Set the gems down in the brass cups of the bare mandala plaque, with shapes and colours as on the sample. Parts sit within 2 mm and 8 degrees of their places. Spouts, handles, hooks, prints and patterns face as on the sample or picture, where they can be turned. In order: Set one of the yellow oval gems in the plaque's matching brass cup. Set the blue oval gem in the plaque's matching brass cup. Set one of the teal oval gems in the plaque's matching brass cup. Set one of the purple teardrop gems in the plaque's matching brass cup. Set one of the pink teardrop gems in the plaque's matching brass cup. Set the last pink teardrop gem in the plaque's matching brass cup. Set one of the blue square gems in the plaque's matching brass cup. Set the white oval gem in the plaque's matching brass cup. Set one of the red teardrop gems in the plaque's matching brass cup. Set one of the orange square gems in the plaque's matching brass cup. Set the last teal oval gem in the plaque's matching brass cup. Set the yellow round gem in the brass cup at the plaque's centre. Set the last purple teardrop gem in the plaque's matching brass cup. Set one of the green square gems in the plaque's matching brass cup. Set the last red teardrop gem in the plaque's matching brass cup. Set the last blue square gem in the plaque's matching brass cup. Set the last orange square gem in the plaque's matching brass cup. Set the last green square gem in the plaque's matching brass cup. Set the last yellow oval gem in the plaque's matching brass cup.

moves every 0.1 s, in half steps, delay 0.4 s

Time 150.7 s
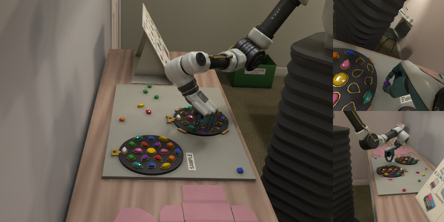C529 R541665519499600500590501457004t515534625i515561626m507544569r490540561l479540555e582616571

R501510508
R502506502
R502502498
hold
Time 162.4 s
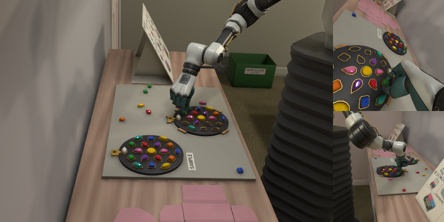C529 R527671555500600500452500412006t515532625i515562626m506544569r490541561l478540554e590594630

R500492498t500501500i499500500m500500502r500500502l500500502
R500482498t500502500m500501502r500500503
R484472500500502500500t500505499i500497499m500501500r500500501l500500499
R459466503500506500500i501496499m500500498r500500498
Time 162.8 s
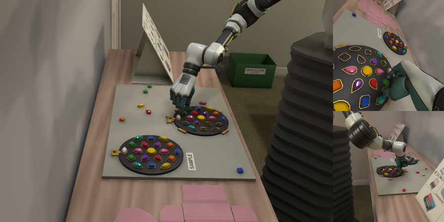C529 R527671555500600500452500412014t515527624i515568625m506544571r490541563l479539557e590594630

R423472506500510500500t500503500r500500498
R388482509502514500500t500498501i500500501m500499500r500500499l501500500
R378490510502516500500t499495501i499502501m500500502r500500502l501500502
R392494508500514500500i499503501l500500502
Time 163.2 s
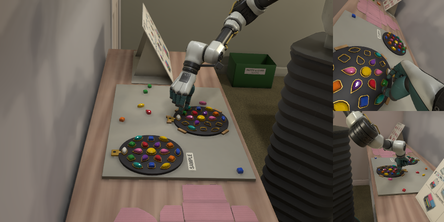C529 R526669555500600500452500412012t515528624i515568625m506544573r490540565l478539559e588591631

R421496505500510500500m500501502r500500502
R449496503500508502500t500498500l500500501
R471496502
R488496502
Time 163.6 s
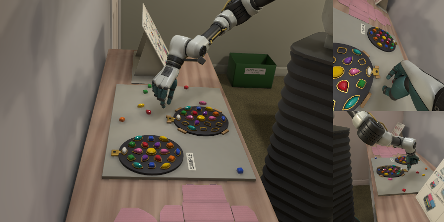C529 R507665557500600500444500417011t515529624i515567625m506543572r490540564l479539558e580592625

R496496499
hold
hold
R500498498
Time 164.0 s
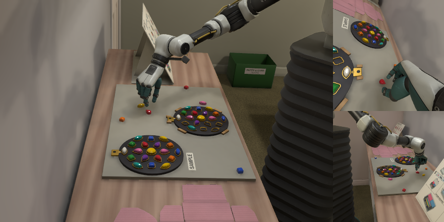C529 R495665558500600500440500420015t515526624i515568626m506544574r490540566l479539560e576596617

R502510488500502500500
R505526480
R505534478
R504534486
R501522494
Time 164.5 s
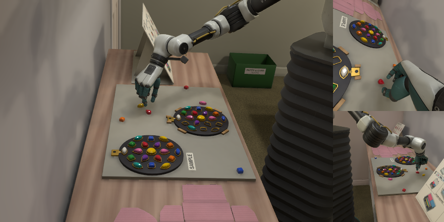C529 R494665558500600500440500420016t515525624i515568626m506544574r490540566l479539560e576596616

R502512498
hold
hold
hold
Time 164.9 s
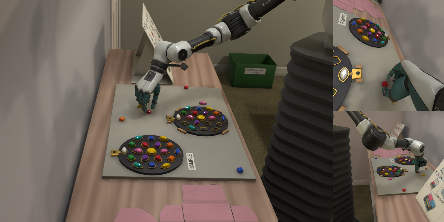C529 R494671555500600500439500421016t515525624i515568626m506544574r490540566l479539560e577602610

R502498498t500505500i500494500
hold
Ri500494500
Rt500504500i501492499
Rt500503500i501492499
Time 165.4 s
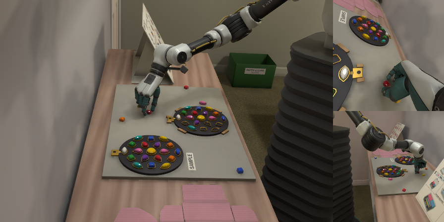C529 R494673555500600500439500421016t515525624i515569626m506544574r490540566l479539560e578603608

Rt500503500i501493499
Rt500501500i500497499
Rt501504499i501495498m500500498r500500498l500500498
R502496500m500500497r500500497
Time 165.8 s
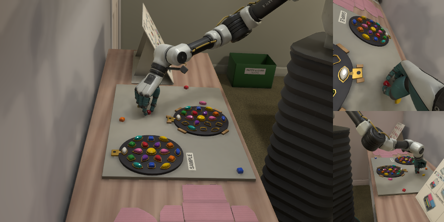C529 R494673555500600499439499421008t515530624i515564626m506544574r490540566l479539560e578603608

R502490500t501505499i501494499l501500497
R502478498t500505499m500500497r500500497
R502464498i500495499m500500497l501501498
R502454498r500501498l500501498
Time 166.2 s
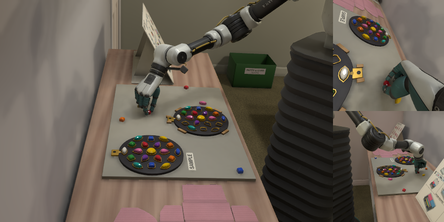C529 R494673555500600500439500421006t515531624i515560625m506544574r490540566l479539559e578603608

R500452498
R502462498
R502480498
hold
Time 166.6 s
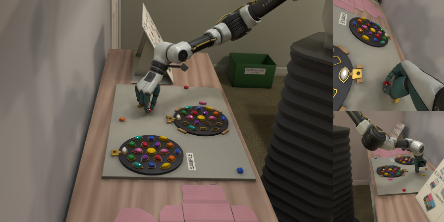C529 R494670555500600500439500421005t515531624i516560626m507544570r490540562l479539556e577601611

hold
B501501501
B506505505
B516513512
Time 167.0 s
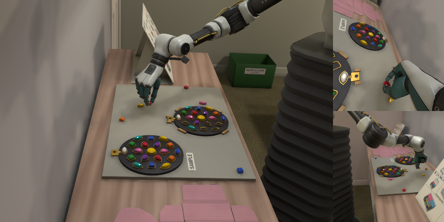C529 R494663555500600500439500421005t515531625i516559626m507544569r490541561l479540555e576597615

R501496492 B527523521
B535531528
B540535532
B541535532
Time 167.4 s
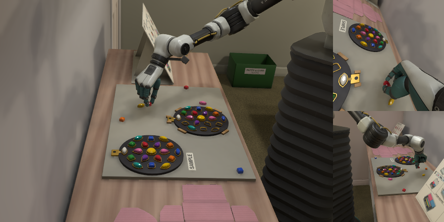C529 R494663552500600499440499420005t515531625i516559626m507544569r490541561l479540555e575597613

R501498504502500500500 B537532530
B530526525
B519517516
B508508507
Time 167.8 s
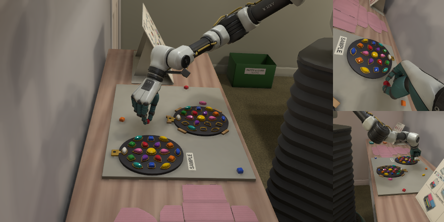C529 R494663516500600500447500415005t515531625i516559626m507544569r490541561l479540555e570598587

hold
hold
R502496498
hold
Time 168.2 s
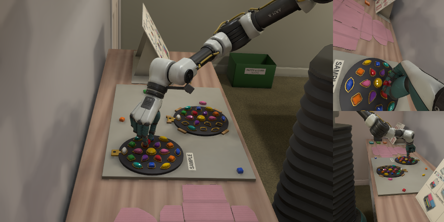C529 R495663490500600501452501412005t515531625i516559626m507544569r490541561l479540555e566597564

hold
hold
Rt502505499i501496499r500500499
hold
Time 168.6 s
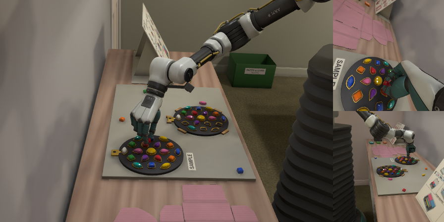C529 R495663493500600500452500412005t515531625i516559626m507544569r490541561l479540555e566597563

hold
hold
R508496503500492500500
R517496510500480500500
